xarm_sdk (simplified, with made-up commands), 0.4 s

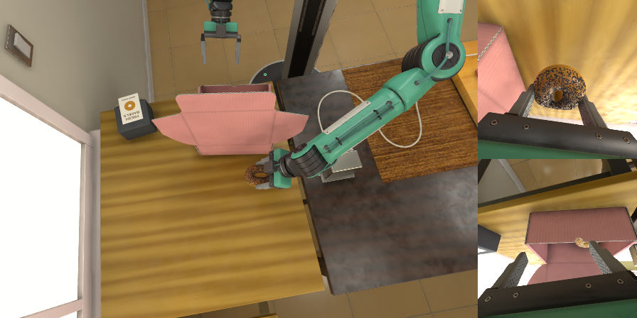R 447 -200 1030, 65 21 -73, -43 89 -13, 103. L 765 81 966, 21 -55 -81, 93 37 -1, 67. Base. Camera 972 141 1782, -27 -17 -95, -40 91 -5
right.set_servo_cartesian([447.2, -199.8, 1029.9, -170.0, 41.8, -147.4])
right.set_gripper_position(796)
left.set_servo_cartesian([765.1, 81.5, 965.8, -179.5, 35.8, 112.1])
left.set_gripper_position(519)
base.move(0.0, 0.0, 0.0)

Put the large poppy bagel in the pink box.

right.set_servo_cartesian([446.9, -199.6, 1030.1, -170.0, 41.8, -147.4])
left.set_servo_cartesian([761.8, 86.4, 967.7, -179.4, 35.9, 112.4])
left.set_gripper_position(503)
base.move(0.0, 0.2, 0.0)
